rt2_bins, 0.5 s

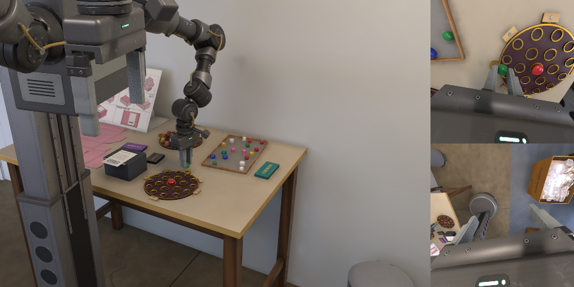R 414 -479 592, 0 0 -100, 0 -100 0, 110. L 174 370 56, 0 0 -100, -37 -93 0, 21. Base. Camera 687 -928 779, -27 87 -42, 96 30 0

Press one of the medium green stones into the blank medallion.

0 128 128 128 128 128 128 0 115 98 124 129 127 131 255 128 128 128
